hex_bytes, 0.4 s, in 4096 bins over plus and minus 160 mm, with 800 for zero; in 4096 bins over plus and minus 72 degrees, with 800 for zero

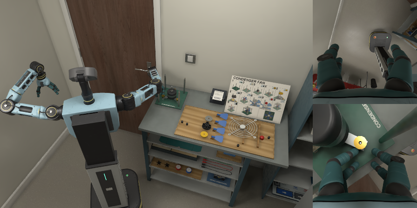R -20 1420 1623, 24 90 -35, -82 0 -57, 28, tips 19 -22 131, 19 22 131, -19 23 131, -19 -22 131. L -819 1144 1362, 0 100 0, 98 0 18, 112, tips 19 66 131, 19 -66 131, -19 -66 131, -19 66 131. Base. Camera 1457, -2 69 73, 100 4 0

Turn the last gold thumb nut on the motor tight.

8EB7BD871800800800BDF8008008008008008008008008008008008007FF8007FF8008008000008008008008008008008008008008008008007FF7FE801
